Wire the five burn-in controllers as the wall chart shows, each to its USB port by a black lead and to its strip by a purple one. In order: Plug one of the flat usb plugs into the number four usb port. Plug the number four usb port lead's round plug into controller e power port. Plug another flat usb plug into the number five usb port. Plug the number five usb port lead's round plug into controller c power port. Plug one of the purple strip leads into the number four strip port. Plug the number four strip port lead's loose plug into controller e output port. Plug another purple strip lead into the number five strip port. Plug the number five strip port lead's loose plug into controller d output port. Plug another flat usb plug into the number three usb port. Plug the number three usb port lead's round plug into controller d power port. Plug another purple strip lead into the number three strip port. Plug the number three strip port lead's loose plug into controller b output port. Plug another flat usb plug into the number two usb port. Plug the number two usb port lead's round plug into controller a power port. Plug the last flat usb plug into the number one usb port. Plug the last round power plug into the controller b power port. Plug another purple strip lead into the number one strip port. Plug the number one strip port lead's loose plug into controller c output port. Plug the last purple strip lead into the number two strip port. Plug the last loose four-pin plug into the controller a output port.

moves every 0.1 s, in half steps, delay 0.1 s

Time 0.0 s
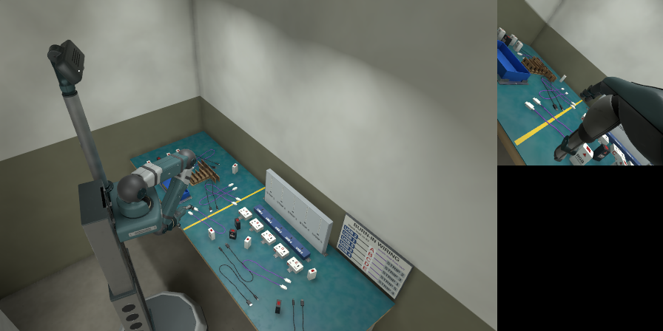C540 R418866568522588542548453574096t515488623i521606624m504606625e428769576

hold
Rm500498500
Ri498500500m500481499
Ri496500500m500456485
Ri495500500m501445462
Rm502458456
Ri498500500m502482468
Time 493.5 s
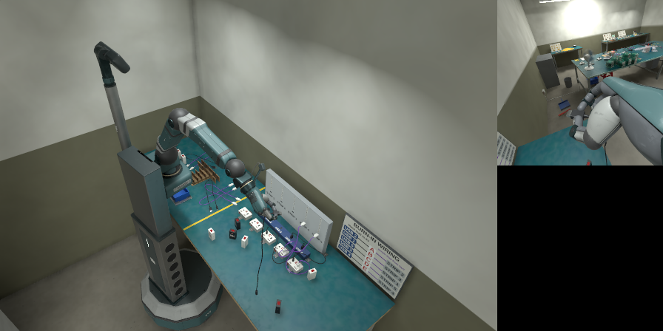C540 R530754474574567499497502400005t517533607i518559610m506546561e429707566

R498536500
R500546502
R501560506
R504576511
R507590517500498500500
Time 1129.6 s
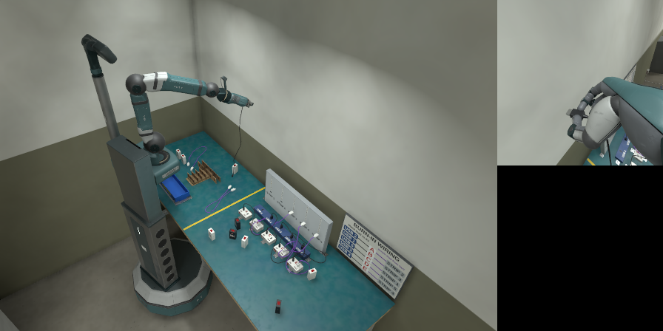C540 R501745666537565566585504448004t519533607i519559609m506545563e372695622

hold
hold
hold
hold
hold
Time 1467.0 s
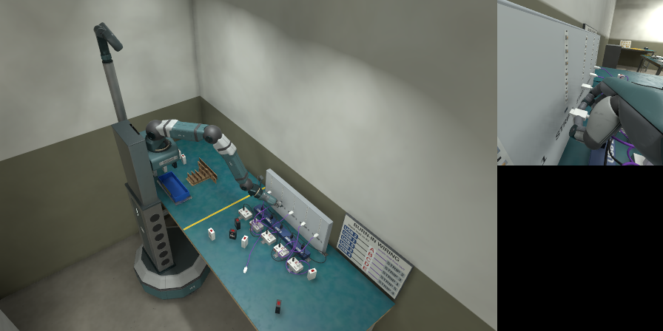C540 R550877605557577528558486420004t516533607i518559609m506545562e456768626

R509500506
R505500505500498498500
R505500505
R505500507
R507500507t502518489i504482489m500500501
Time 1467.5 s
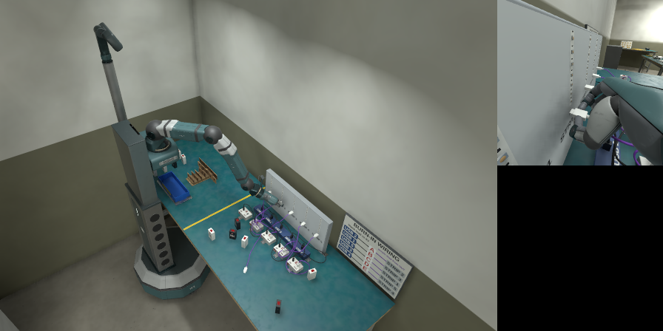C540 R551877606558576529559486420004t516533607i518559609m506545562e456769626

R507500507500498500500t503520487i505480487
R509500508t504523485i505477485
R509500510t505525483i506475482
R509500510t506527481i507473479
Rt506527480i507472477
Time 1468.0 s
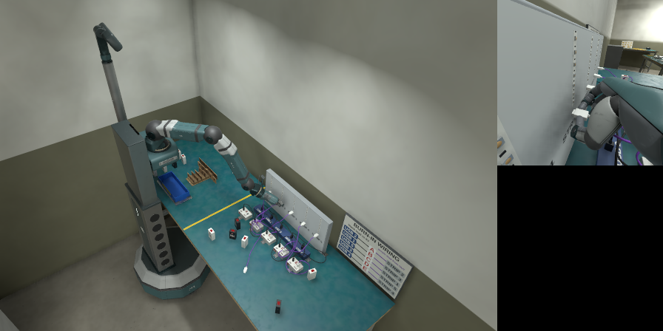C540 R552877607558576529559486420003t514534606i518559610m506545562e457770627

R507500507498498500500
hold
hold
hold
R509498508
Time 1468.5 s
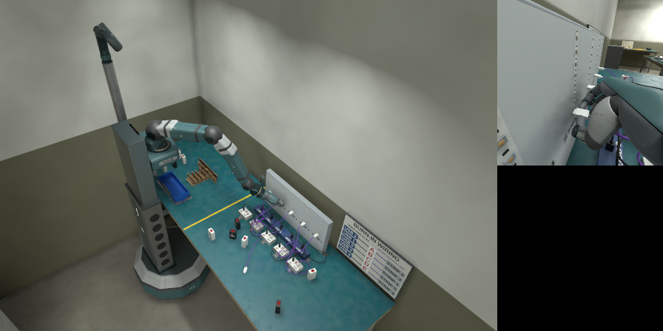C540 R552877607558576529559486421002t513535605i518560610m506545562e457770627

R509498510
R512498512t508525482i507470476
R514498512498498500500
R514498514
R514498514498498500500
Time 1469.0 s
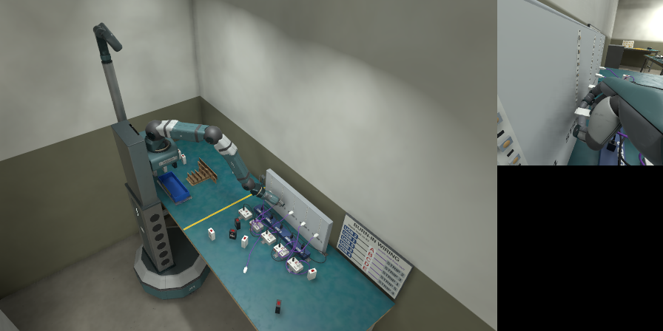C540 R552877608557576530559486421002t512537604i518561610m506545562e457770627

hold
hold
R511496510
R509496508
R505496507
R503496505
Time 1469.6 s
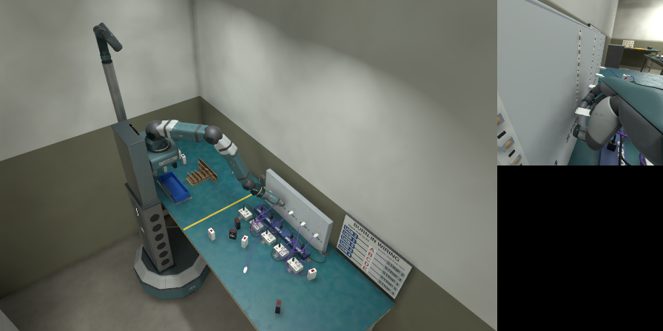C540 R552877608557576530559486421002t512537604i518561610m506545562e457770628

R504498503
hold
hold
R507498509
hold
R511498510
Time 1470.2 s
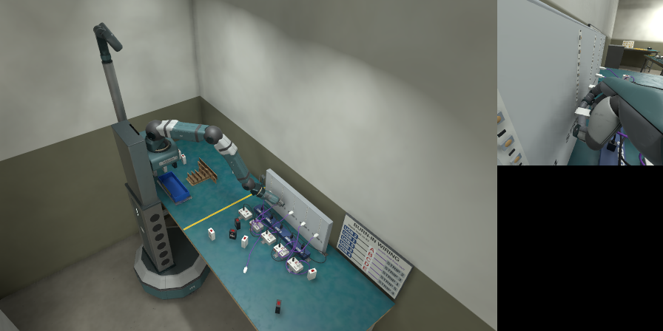C540 R552877608557576530560486421002t513537604i518561610m506545562e457770627

R512498512
R514498516
R515498517498496500500
R515498517
R516498515
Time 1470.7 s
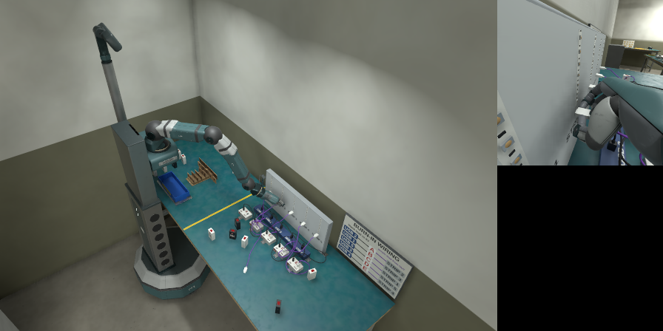C540 R553877608557577530560486421002t512537604i518562610m506545562e457770628

R514498514
R510498512
R507498509498498500500
R505498507
hold
R505498509498498500500
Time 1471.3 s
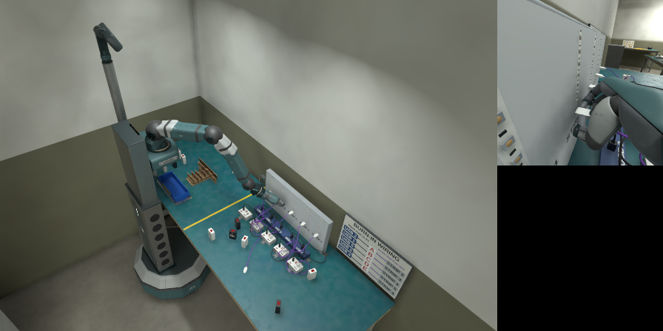C540 R552877608557577530560486421002t513537604i518562610m506545562e457770628

R505498507
hold
Rt506519489i505475484
Rt502507497i502490496
Rt500499500i500501500
Rt500497500i500503500
Rt500495500i500504500
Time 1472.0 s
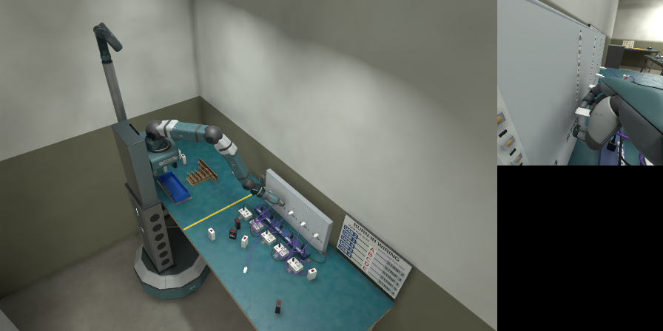C540 R552877608557577530560486421003t513536604i517563610m506545562e457770628

Ri500503500
R508498503t500498500
hold
Ri500502502
hold
R506498501i500503502
R502498498500500500500
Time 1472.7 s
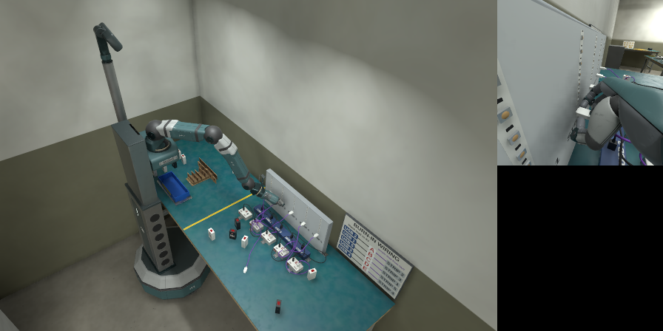C540 R552877609557577529560486421008t513532604i517565609m506545562e457770628

R499500496
R493500491500502500500i499503502
R488502486
R486500486500502500500t502499501i500499499m500499505
R486500488500502500500t503499502i501497498m500498507
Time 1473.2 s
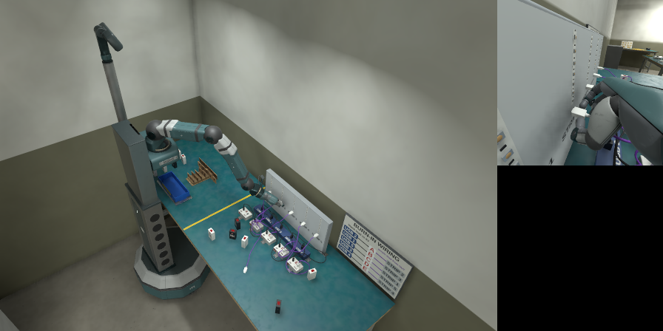C540 R550877606558577528558486420010t513532604i517568611m506545564e456769626

R488500488500502500500i501497498m500499507
R489500490500502500500t502499501m500500505
Rt502499500i500499499m500500504
R498500498i500499499m500500503
R500500500m500500502
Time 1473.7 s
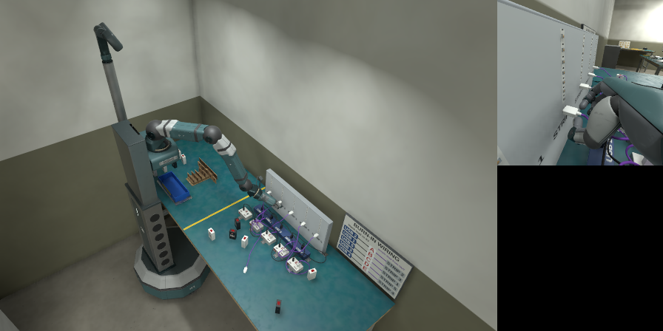C540 R548878604558577527557485419009t517530606i518565608m506543573e456768625

Rm500500502
Rt501504501i501495500
hold
Ri500495500
Rt500502500i500495500
Ri500495500
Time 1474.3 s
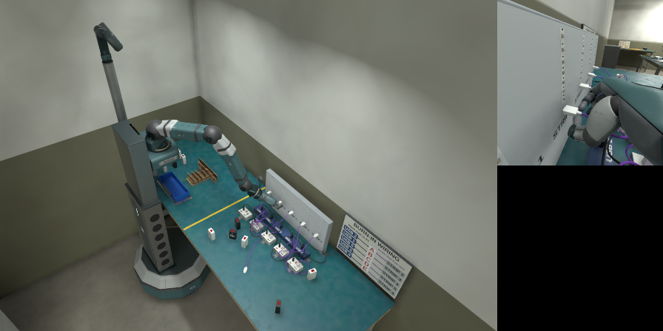C540 R548877604558577527557485419003t518533607i518559608m506543574e456768625

Rt500502497i501495497
Rt501514491i503485490m500500498
Rt503523484i505478482m500500497
Rt504526482i506475480m500500497
Rt504527481i505474479m500500497
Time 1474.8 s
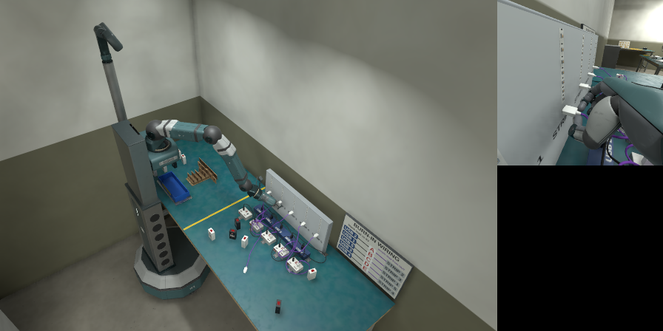C540 R548877604558577528557486419003t517533606i519558608m506543572e456768625

Rm500500497
Rm500500497
Rm500500497
hold
Rt504527480m500500497
hold
Rm500500497
hold
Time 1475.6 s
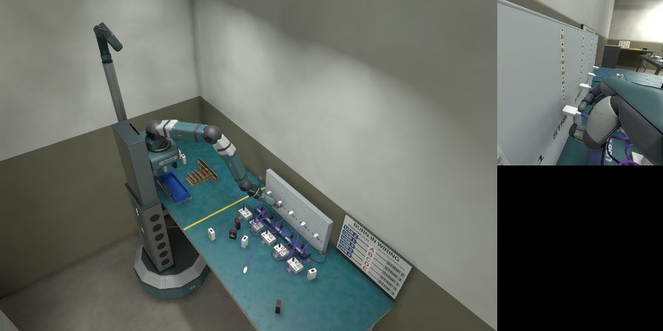C540 R548877604558577528557486419002t517534607i518558609m506543565e456768625

R504502503
R506502503m500501499
R507500505500498500500
R509500508
R511500510
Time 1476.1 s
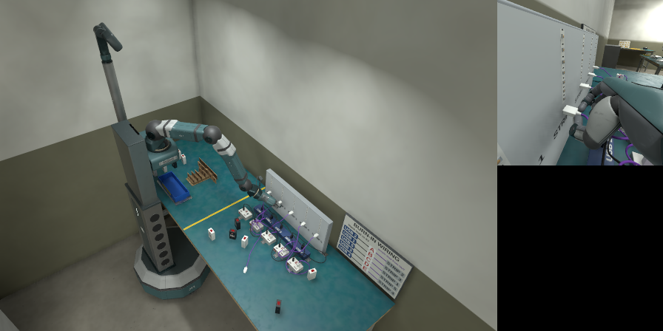C540 R548877604558576528557486419003t517534607i518559609m506544563e456768625

R511502510
R512502512
R514502512498498500500
R514502512
hold
R509502508
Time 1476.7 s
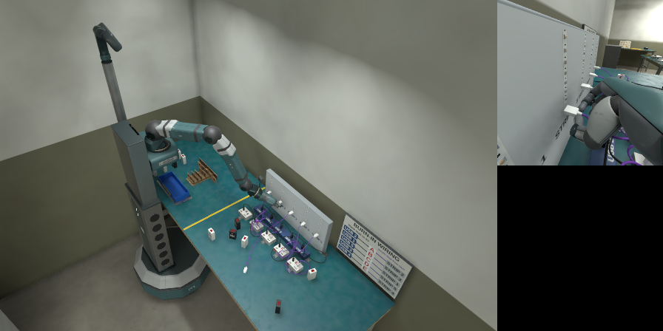C540 R549877605558576528558486420002t516535606i518560609m506544563e456769626

R507502505
R504502503
R502502502
R502502500500500502500
hold
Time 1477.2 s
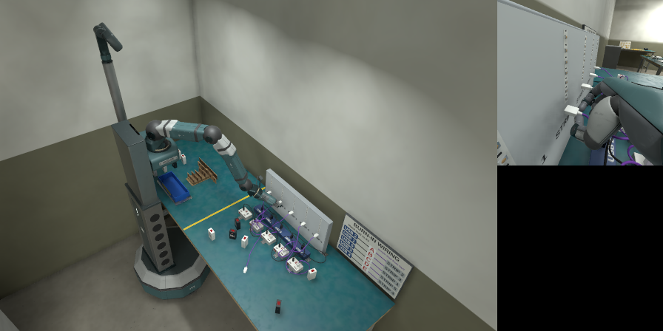C540 R549877605558576528558486420002t516535606i518560609m506544563e456768626

hold
R504502501t504520487i505478484m500501500
Rt501507496i501491496m500501500
Rt500499500i500501500m500499500
Rt500496501i500503500m500499500
Rt500494501i500506500
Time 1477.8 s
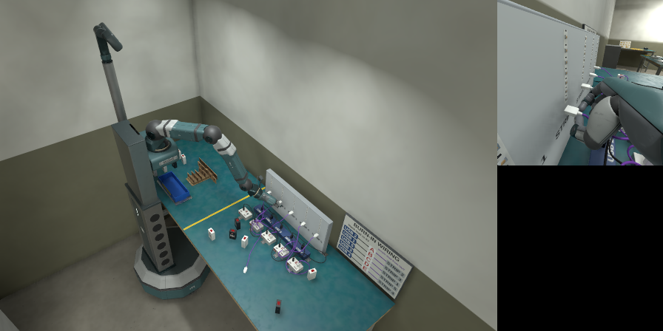C540 R549877605558577528558486420004t516534606i518561609m506544563e456768626

Rt500489500i499513499m500499505
R498500500t501492499i499510498m500500506
Rt501495500i499505499m500501507
Rt501499500i500500499m500500506
Rm500500505
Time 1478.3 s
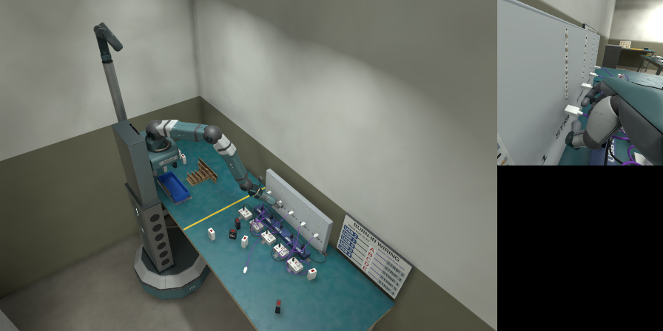C540 R549878605558577528558486420019t516524606i517571608m506544571e456768626

Ri500499500
hold
R500498502m500500501
R496492499
R488484496500502498500
R483478493
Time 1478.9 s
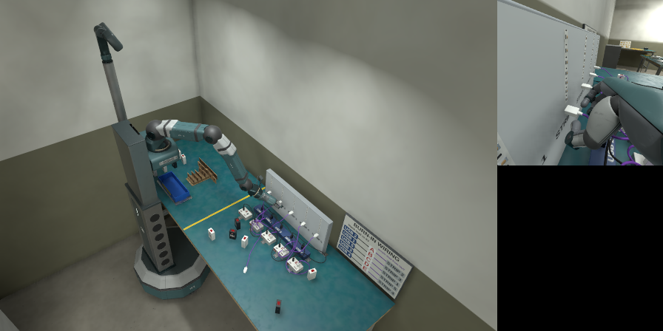C540 R548876605558577528558486420019t517524606i517570608m506544574e456766625

R481476491500502500500
R483478491
R485480493500502500500
R492476497
R496470499
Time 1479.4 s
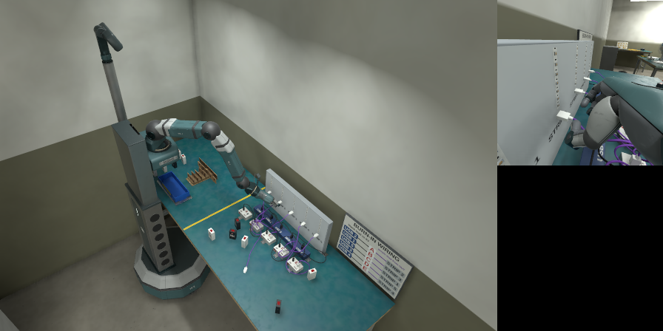C540 R544871603559576527556485418019t517524606i517570608m506544574e454759624

R500454500500500502500
R498440500497498504500
R494436497492496509500
R489442494490492513500
R486460489485488518500
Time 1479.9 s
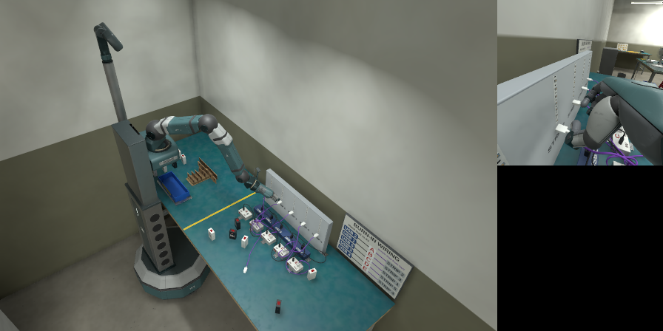C540 R543857602555579525558485420019t517524606i517570608m506544574e450746625

R482476487482486523500
R482484485482484525500
R480488485482482525500
R478490484482480525500
R480488485482480525500
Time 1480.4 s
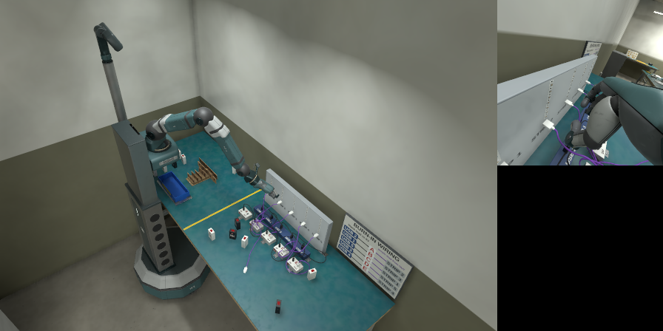C540 R537852598534592518572486432019t517524606i517570608m506544574e445739625

R480488487484478526500
R480490487484478526500
R478490486486476526500
R478492486486476526500
R478490486488476524500
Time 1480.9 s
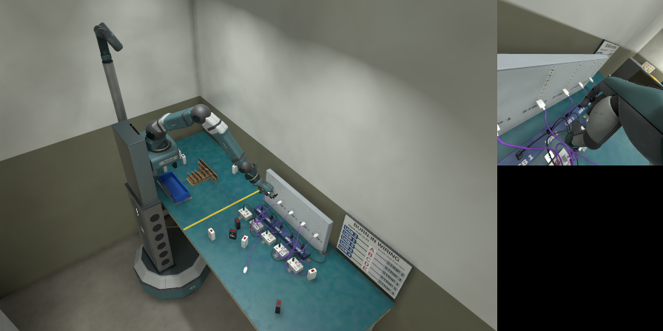C540 R531850595512599509585495447019t517524606i517570608m506544574e443735624

R478490486488476524500
R478490488488474524500
R478492488490472525500
R478494488490472523500
R480492489492472523500
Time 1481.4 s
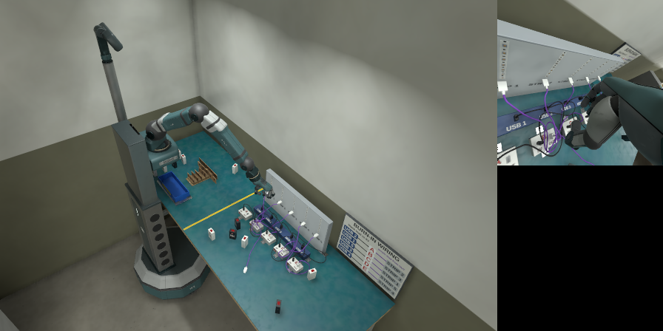C540 R524848590487599497595512471019t517524606i517570608m506544574e441734623

R478492488492472523500
R478492488494472521500
R475492490494472521500
R475492490496470522500
R475492490496470522500
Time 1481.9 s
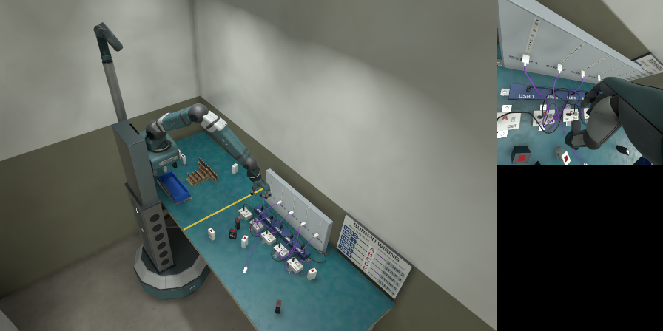C540 R517846587470594485595530495019t517524606i517570608m506544574e441734622

R477494490499470520500
R475494492499468520500
R475492492499468520500
R475492492501468520500
R475492490503470519500
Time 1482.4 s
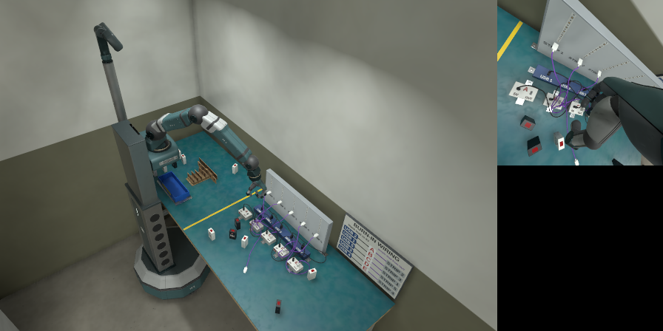C540 R510843585459587473586546521019t517524606i517570608m506544574e441735620

R475492490503470519500
R475492492503468519500
R473492493505468517500
R473494493505468517500
R475492492507468517500
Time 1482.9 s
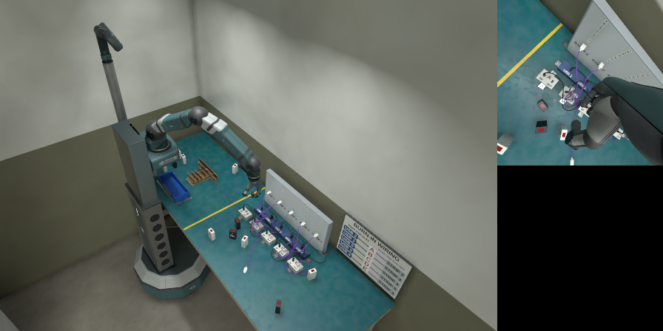C540 R503841582455581463568558545019t517524606i517570608m506544574e441736619

R475492494507468517500
R473492493510468516500
R473492493510468514500
R473492493512468514500
R473492493512468514500
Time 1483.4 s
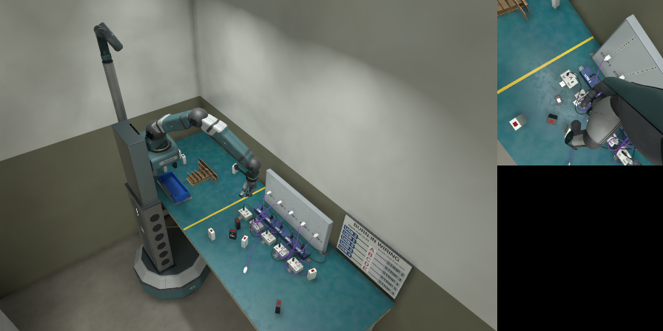C540 R496839580456578456543561566019t517524606i517570608m506544574e441737617

R472492495514470514500
R474490496514470514500
R474490496516470513500
R472492495516470511500
R472492495518470511500
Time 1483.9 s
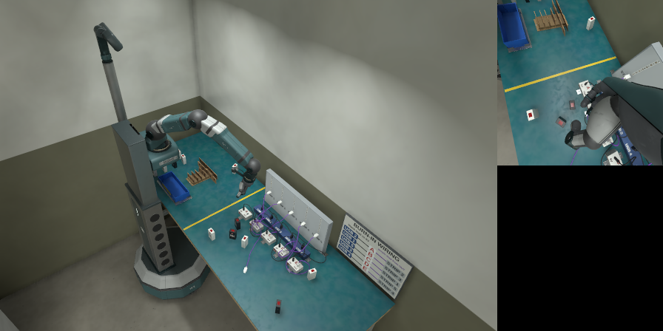C540 R489837578460579454514555582019t517524606i517570608m506544574e441738615

R472490495518470511500
R476492496517474509500
R480494497515478509500
R486496500511486506500
R492496501508490503500
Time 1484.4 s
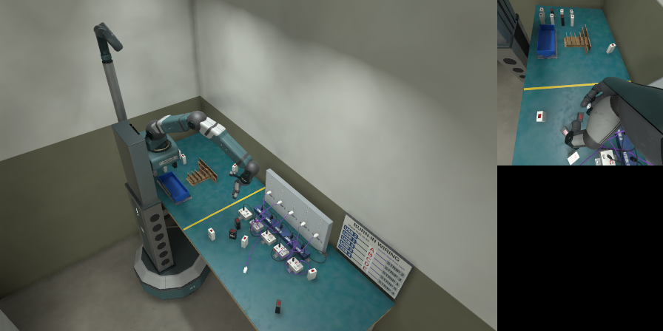C540 R483835577464583458490542590019t517524606i517570608m506544574e440739613

hold
hold
R500500500
hold
hold
B499500504
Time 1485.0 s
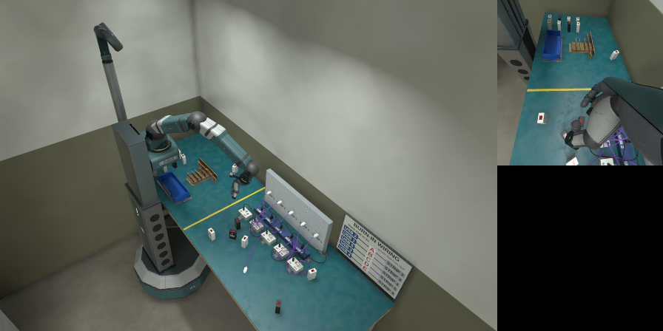C540 R482835577465584458487539591019t517524606i517570608m506544574e440739613

B497500511
B494500520
B491500527
R500500502 B489500534
B487500540
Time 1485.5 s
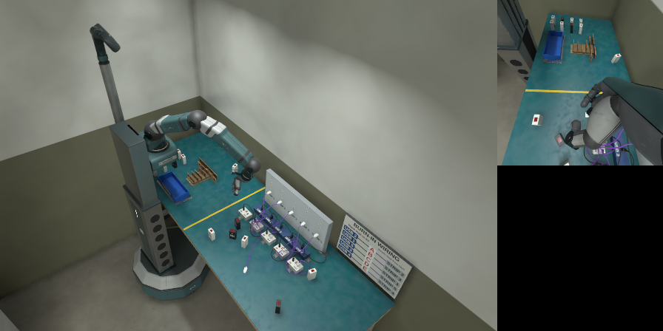C540 R484835584468584456480540590019t517524606i517570608m506544574e440739616

R500500502 B485499548
B484499555
B482499560
B480499566
R500500500 B478499572
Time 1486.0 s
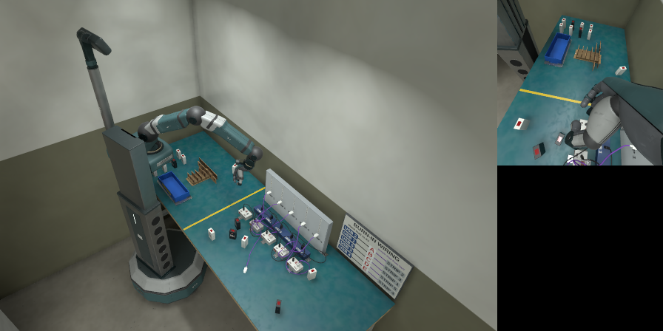C540 R487835606479584450460540583019t517524606i517570608m506544574e436739628

B478498576
R500500502 B477498578
B476498581
B475498582
B475498583
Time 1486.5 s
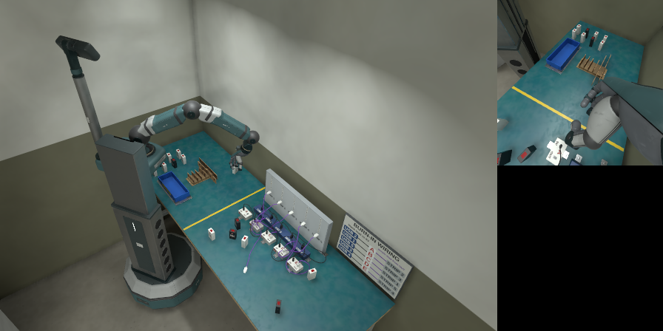C540 R484835636495584446438540567019t517524606i517570608m506544574e429739641

B475498583
B476498582
B477498580
B477498578
B478498575
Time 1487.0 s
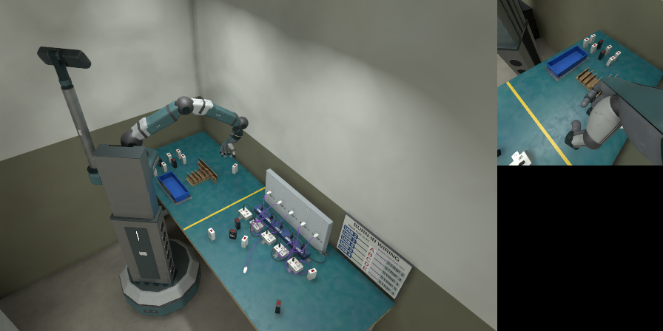C540 R471835663511584447420540546019t517524606i517570608m506544574e417739652

B479498571
B481498565
B482499560
R502500498 B484499555
B486499549
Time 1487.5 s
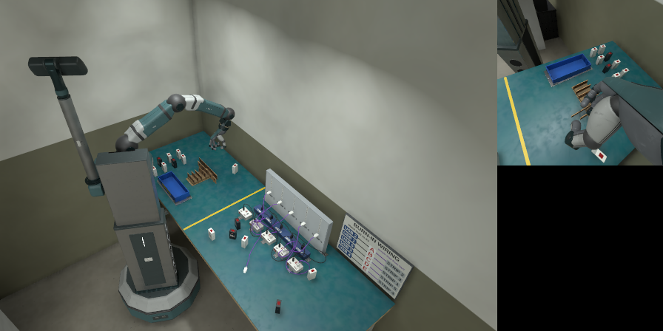C540 R456835680524584451412540525019t517524606i517570608m506544574e406739657

B488499542
R500500500 B490499535
B493499527
B495499519
B498499512
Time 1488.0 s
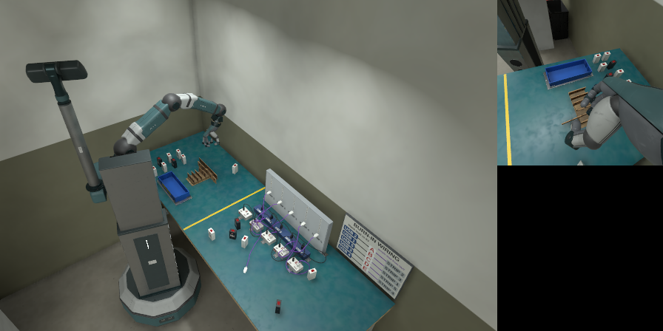C540 R447835687529584454409540515019t517524606i517570608m506544574e400739658

R502500498 B497499507
B489499510
B476499516
B463499519
B453499520
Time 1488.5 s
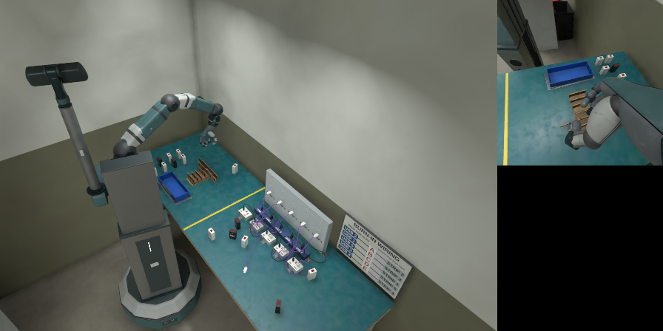C540 R444835685532584456409540509019t517524606i517570608m506544574e399739653

B445499526
R500500500 B439499531
B435498535
B434498537
B436499535
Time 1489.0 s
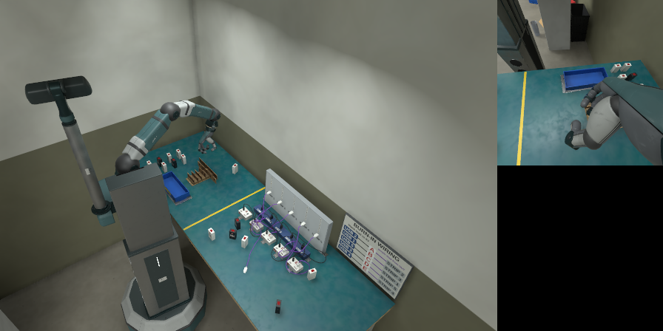C540 R445834667537584461408540497019t517524606i517570608m506544574e404739630

B441499532
B449500530
B458500524
B469500518
R500500502 B482501511
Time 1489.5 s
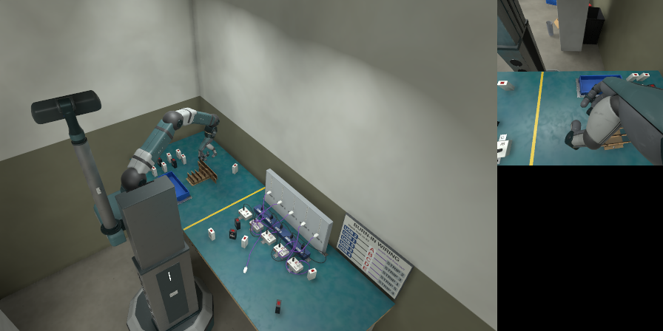C540 R447834654541584465409539488019t517524606i517570608m506544574e410739612

B493501503
B492501499
B482501497
B469501494
B459501491
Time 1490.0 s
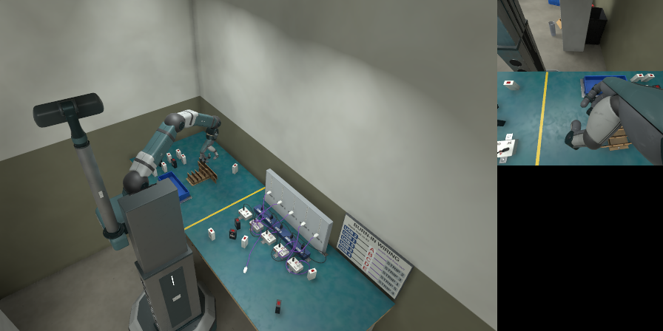C540 R452835647541584464409540488019t517524606i517570608m506544574e416739605

B450501489
B442501487
B436502485
B433502484
R503500496 B431502485
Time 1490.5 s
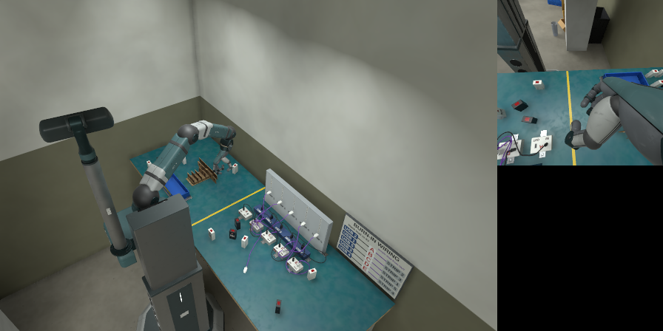C540 R474834621539584462408540493019t517524606i517570608m506544574e432739584

B431501486
B434501485
B439501485
B445501486
B453501490
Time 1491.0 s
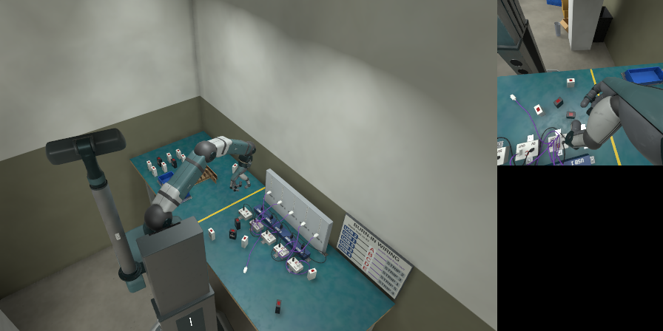C540 R500835584537584460408539499019t517524606i517570608m506544574e459739547

B463501492
B473501495
B485501498
hold
hold
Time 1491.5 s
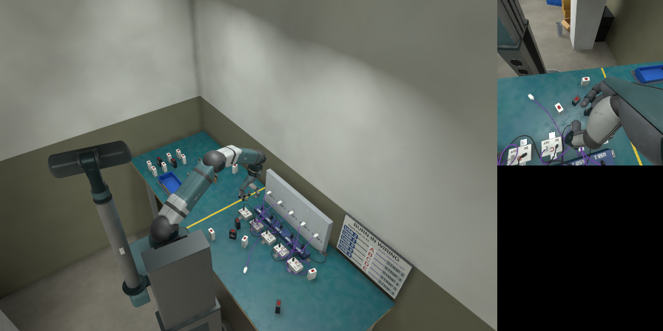C540 R508834572536584459408539500019t517524606i517570608m506544574e466739536

hold
hold
hold
hold
hold
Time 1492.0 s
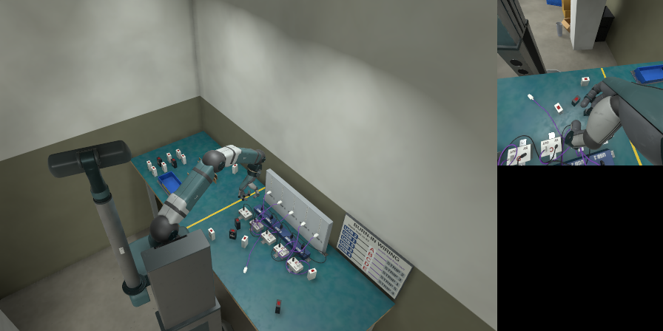C540 R508835572536584459408539500019t517524606i517570608m506544574e466739536

R501506492498502502500 B500500500
R505514481495504503500
R508526463493506507500
R510536449488508510500
R511548435484512514500
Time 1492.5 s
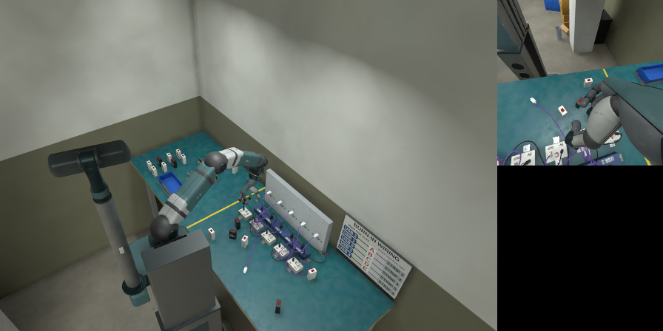C540 R509840565530583453406535502019t517524606i517570608m506544574e470742535

R510556425481514517500
R507562420481516519500
R505562420483516519500
R501562421483516519500
R497562420483516519500
